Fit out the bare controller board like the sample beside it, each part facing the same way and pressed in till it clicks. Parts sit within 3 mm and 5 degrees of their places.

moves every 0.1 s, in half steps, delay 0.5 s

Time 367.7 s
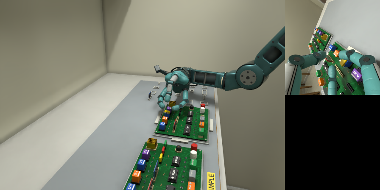C523 R522578418463542417517591538032t500476653i521512653m479512653e594556430

hold
Ri497498501m503498501
Ri494497498m506497498
Ri494496498m506496498
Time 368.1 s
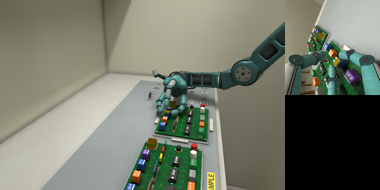C523 R521583418465542416516591538032t500476653i521512653m479512653e591553432

Ri493496497m507496497
Ri494497498m506497498
Ri494496497m506496497
hold
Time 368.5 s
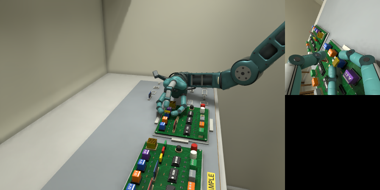C523 R521584418465542416516591539032t500476653i521512653m479512653e591553432

hold
hold
R500478500
R499456503501500497500
